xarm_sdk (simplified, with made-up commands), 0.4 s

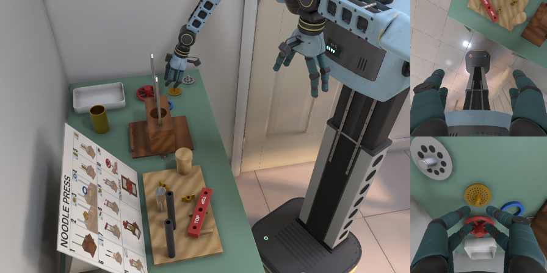R 281 -656 62, 30 -15 -94, 45 89 1, 25, tips 19 -21 131, 19 21 131, -19 21 131, -19 -21 131. L 286 -14 472, 0 0 -100, 0 -100 0, 112, tips 19 66 131, 19 -66 131, -19 -66 131, -19 66 131. Base. Camera 976 505 1083, -43 -56 -71, -80 60 1
right.set_servo_cartesian([281.3, -656.4, 61.7, 179.7, 19.8, 153.0])
right.set_gripper_position(194)
right.move_thumb(18.6, -21.1, 131.4)
right.move_index(18.6, 20.5, 131.2)
right.move_middle(-18.6, 20.5, 131.2)
right.move_ring(-18.6, -20.6, 131.2)
left.set_servo_cartesian([285.6, -13.9, 471.9, -179.9, 0.1, 0.0])
left.set_gripper_position(850)
left.move_thumb(18.6, 66.1, 131.0)
left.move_index(18.6, -66.1, 131.0)
left.move_middle(-18.6, -66.1, 131.0)
left.move_ring(-18.6, 66.1, 131.0)
base.move(0.0, 0.0, 0.0)

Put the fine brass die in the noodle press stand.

right.set_servo_cartesian([281.5, -658.7, 61.3, 179.9, 20.0, 152.8])
right.set_gripper_position(197)
right.move_thumb(18.6, -21.4, 131.5)
right.move_index(18.6, 20.9, 131.3)
right.move_middle(-18.6, 20.9, 131.3)
right.move_ring(-18.6, -20.9, 131.3)
left.set_servo_cartesian([285.4, -13.7, 472.0, -180.0, 0.1, 0.0])
base.move(0.1, 0.2, 0.0)
